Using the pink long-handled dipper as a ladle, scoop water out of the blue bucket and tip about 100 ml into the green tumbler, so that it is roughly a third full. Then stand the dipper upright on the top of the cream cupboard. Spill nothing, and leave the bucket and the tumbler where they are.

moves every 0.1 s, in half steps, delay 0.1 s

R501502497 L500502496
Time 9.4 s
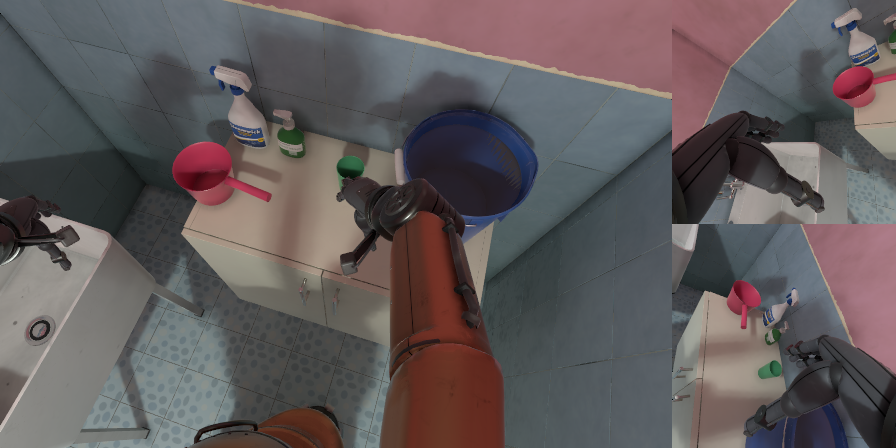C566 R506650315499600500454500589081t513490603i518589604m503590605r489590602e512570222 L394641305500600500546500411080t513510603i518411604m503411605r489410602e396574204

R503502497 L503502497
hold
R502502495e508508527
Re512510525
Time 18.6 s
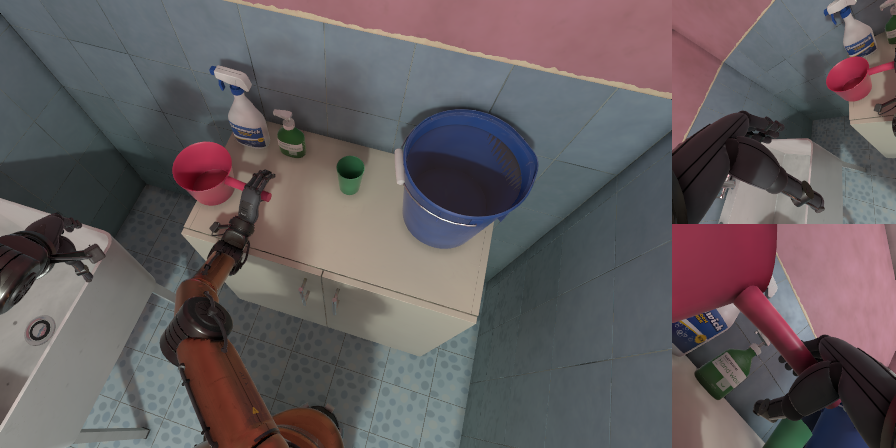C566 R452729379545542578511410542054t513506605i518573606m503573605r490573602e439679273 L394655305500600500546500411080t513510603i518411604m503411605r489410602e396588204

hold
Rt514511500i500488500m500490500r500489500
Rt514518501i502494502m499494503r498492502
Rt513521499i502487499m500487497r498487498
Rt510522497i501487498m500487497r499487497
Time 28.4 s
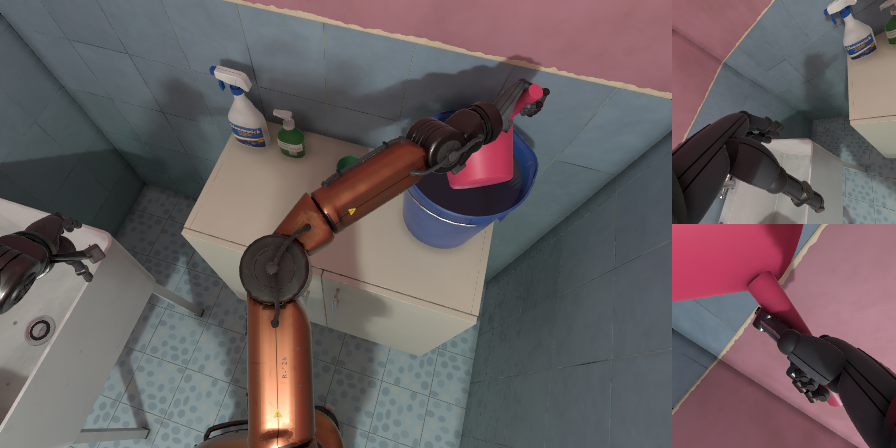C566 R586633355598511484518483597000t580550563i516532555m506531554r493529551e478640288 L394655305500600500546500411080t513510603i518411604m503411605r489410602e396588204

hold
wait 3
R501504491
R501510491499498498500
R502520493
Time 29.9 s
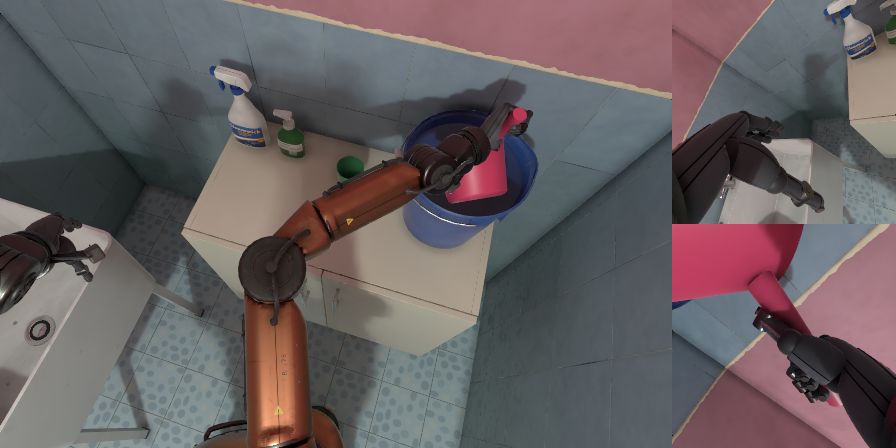C566 R586646356599507487514486598000t580550563i516532555m506531554r493529551e476645289 L394655305500600500546500411080t513510603i518411604m503411605r489410602e396588204

R502494493
R502486493
R503476492
R503466492
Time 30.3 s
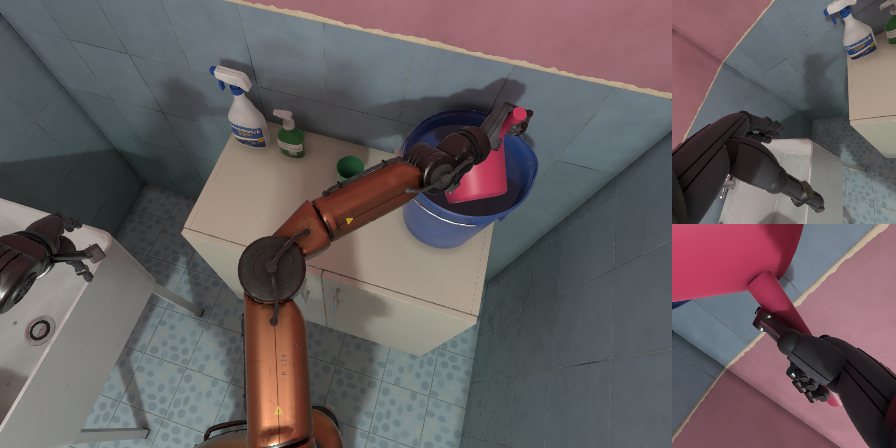C566 R586645356599507487514486598000t580550563i516532555m506531554r493529551e476644288 L394655305500600500546500411080t513510603i518411604m503411605r489410602e396588204

R503460490502498499500
R501458491
R503458490
R502462493
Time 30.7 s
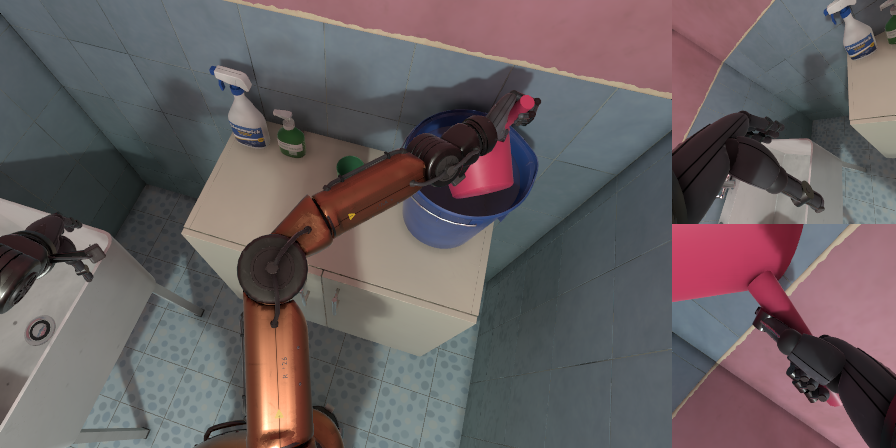C566 R586637356599506488513486598000t580550563i516532555m506531554r493529551e477639287 L394655305500600500546500411080t513510603i518411604m503411605r489410602e396588204

R502466493
R502476493
R503482490
hold
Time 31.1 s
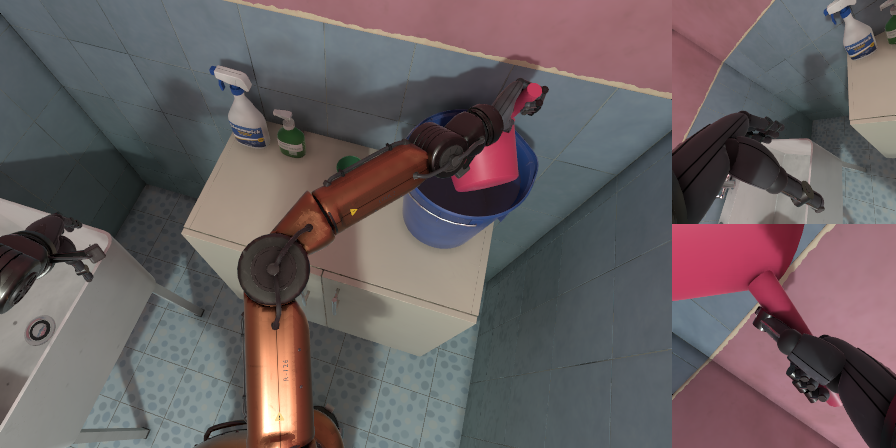C566 R586632356599506488513486598000t580550562i516532555m506531554r493528551e478636286 L394655305500600500546500411080t513510603i518411604m503411605r489410602e396588204

hold
hold
hold
hold
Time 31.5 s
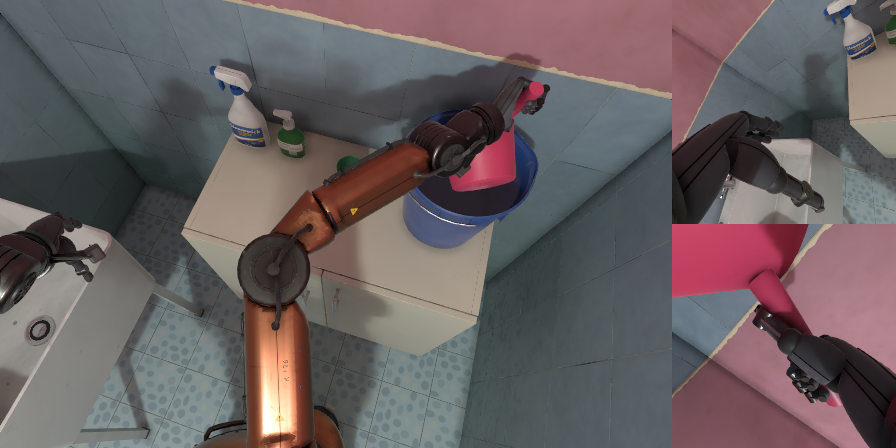C566 R586631356599506488513486598000t582549561i516532555m506530554r493528551e478635286 L394655305500600500546500411080t513510603i518411604m503411605r489410602e396588204

hold
hold
hold
hold
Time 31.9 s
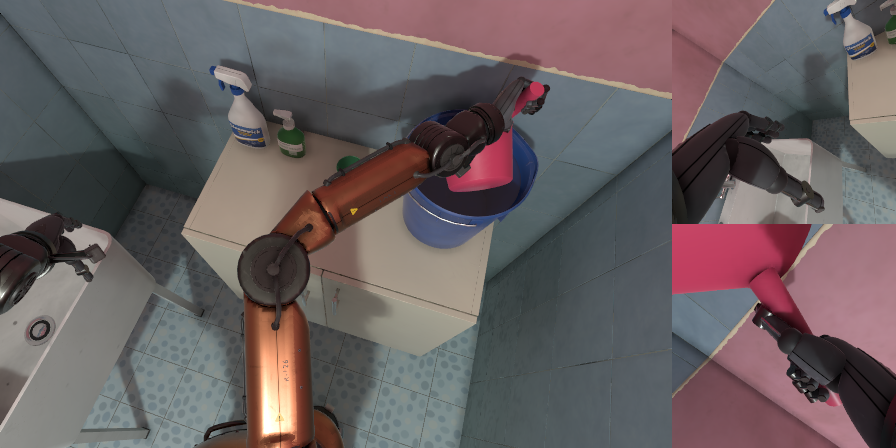C566 R586631356599506488513485598000t582549560i516532555m506530554r493528551e478635286 L394655305500600500546500411080t513510603i518411604m503411605r489410602e396588204

hold
hold
hold
hold
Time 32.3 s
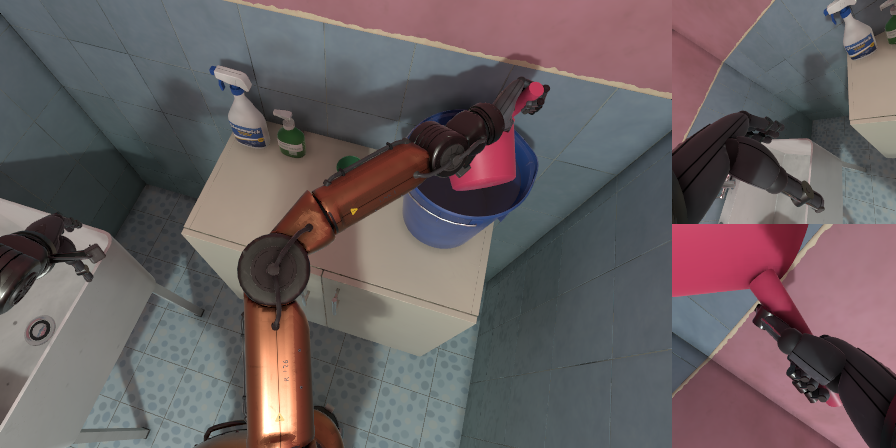C566 R586631356599506488513485598000t582549560i516532555m506530554r493528551e478635286 L394655305500600500546500411080t513510603i518411604m503411605r489410602e396588204

hold
hold
hold
hold
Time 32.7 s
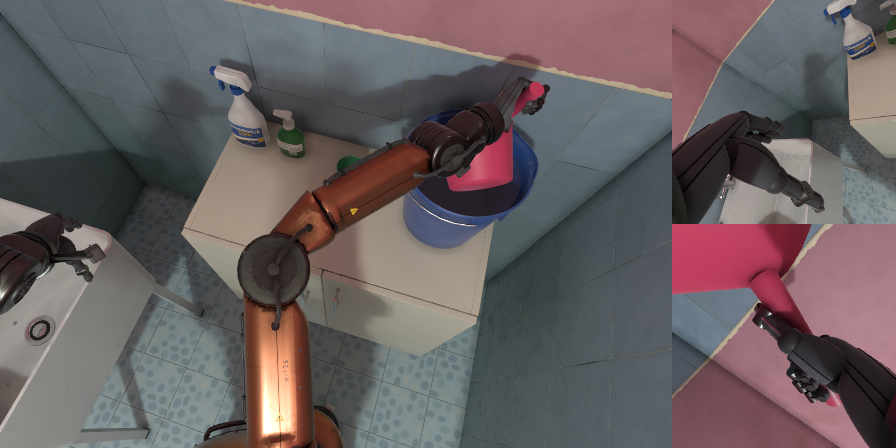C566 R586631356599506488513485598000t582549560i516532555m506530554r493528551e478635286 L394655305500600500546500411080t513510603i518411604m503411605r489410602e396588204

hold
R502496489503500501500
R502494484505500502500
R505492479508500503500
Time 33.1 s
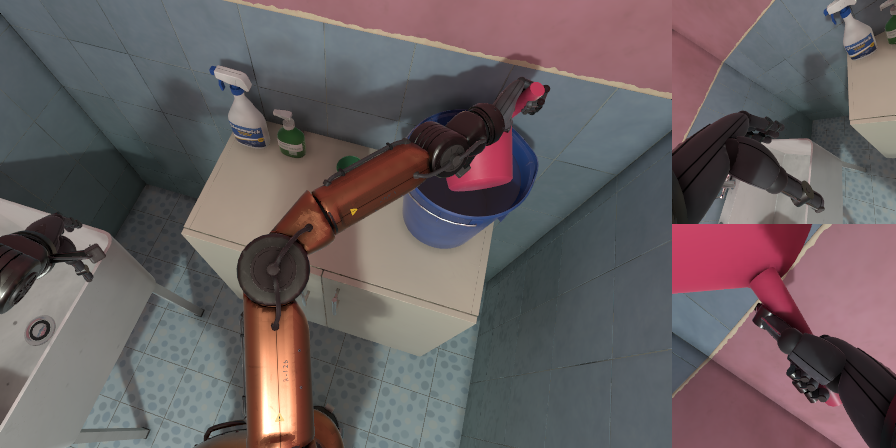C566 R586631356599506488513485598000t582549560i516532555m506530554r493528551e478635286 L394655305500600500546500411080t513510603i518411604m503411605r489410602e396588204

R507490474511500502500
R507488469514500503500
R508488465517502504500
R508486458521502505500
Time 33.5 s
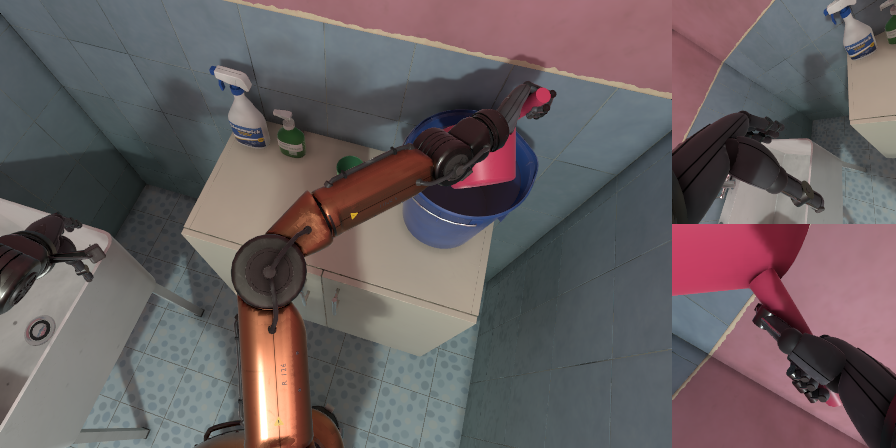C566 R586629351599510489513477596000t582549560i516532555m506530554r493528551e477632285 L394655305500600500546500411080t513510603i518411604m503411605r489410602e396588204

R505484457523500504500
R499480458521500505500
R490476459519500505500e475490490
R479472461519498504500
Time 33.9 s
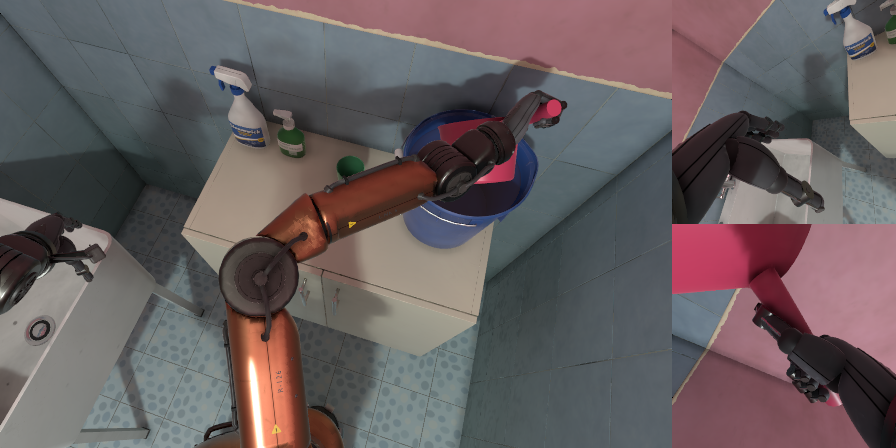C566 R586626344599514490514463592000t582549560i516532555m506530554r493528551e474625282 L394655305500600500546500411080t513510603i518411604m503411605r489410602e396588204

R467470465517498504500
R454470470512500504500
R442470473510500503500
R429472476505498502500
